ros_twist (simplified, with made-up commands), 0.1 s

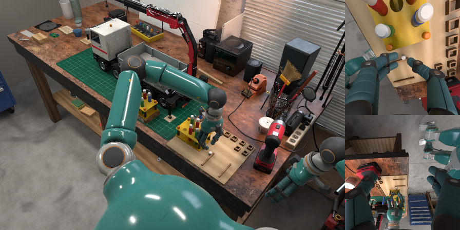R 361 -191 989, 4 33 -94, -99 12 0, 110, tips 0 -64 146, 12 63 147, -12 63 147. L 458 109 889, 0 1 -100, 88 -47 -1, 18, tips 0 18 145, 12 -17 146, -12 -17 147. Base. Camera -227 -184 1735, 60 41 -69, 57 -82 0

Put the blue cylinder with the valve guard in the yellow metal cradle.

right_twist: {linear: {x: 0.000, y: 0.000, z: 0.000}, angular: {x: 0.00, y: 0.00, z: 0.00}}
right_gripper: {position: 0.110}
right_thumb: {thumb_x: 0.000, thumb_y: 0.000, thumb_z: 0.000}
right_index: {index_x: 0.000, index_y: 0.000, index_z: 0.000}
right_middle: {middle_x: 0.000, middle_y: 0.000, middle_z: 0.000}
left_twist: {linear: {x: 0.001, y: 0.000, z: -0.058}, angular: {x: 0.00, y: 0.00, z: 0.00}}
left_gripper: {position: 0.018}
left_thumb: {thumb_x: 0.000, thumb_y: 0.000, thumb_z: 0.000}
left_index: {index_x: 0.000, index_y: 0.000, index_z: 0.000}
left_middle: {middle_x: 0.000, middle_y: 0.000, middle_z: 0.000}
cmd_vel: {linear: {x: 0.000, y: 0.000}, angular: {z: 0.00}}
